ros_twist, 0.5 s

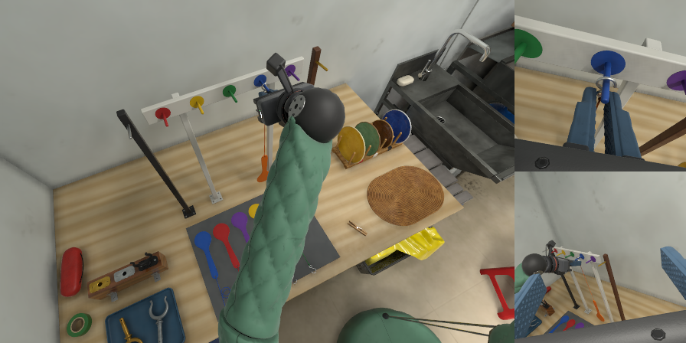R 291 -501 762, 100 5 -7, 5 -100 -3, 110. L 832 -299 486, 67 -54 -51, -63 -78 0, 10. Camera 640 105 902, 25 -44 -86, -89 -45 -3

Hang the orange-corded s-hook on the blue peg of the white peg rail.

right_twist: {linear: {x: 0.000, y: 0.000, z: 0.000}, angular: {x: 0.00, y: 0.00, z: 0.00}}
right_gripper: {position: 0.110}
left_twist: {linear: {x: 0.002, y: -0.001, z: -0.004}, angular: {x: 0.00, y: 0.00, z: 0.00}}
left_gripper: {position: 0.000}
